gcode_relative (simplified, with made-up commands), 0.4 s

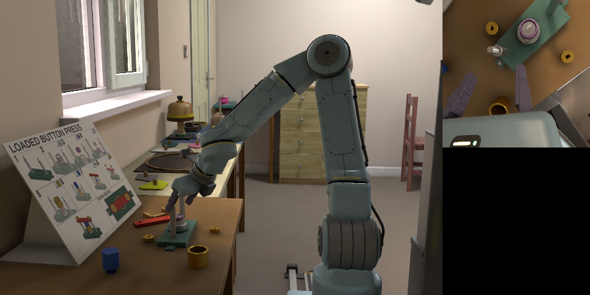R 443 -199 125, 46 -31 -83, -54 -84 1, 62. Camera 217 930 491, 12 -97 -19, -99 -12 -1

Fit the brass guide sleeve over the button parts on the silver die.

G91 G1 X-32.0 Y50.4 Z-15.5 A-0.5 B-0.9 C-23.8 S61.6
